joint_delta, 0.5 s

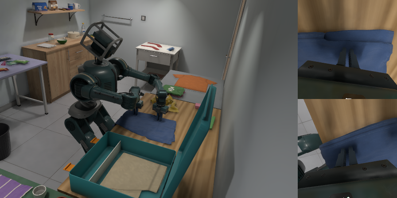R joints 89 2 -103 111 -99 71 21, 282 91 798, 0 15 -99, 100 -1 0, 10. L joints 72 28 -79 94 -106 93 141, 473 96 797, 1 -2 -100, 98 -21 1, 10. Torso joints 301. Base. Camera 809 -1247 1646, -27 85 -45, 93 35 9

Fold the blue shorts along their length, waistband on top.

R498481503483502502502500 L497521502510501499490500 B500500500
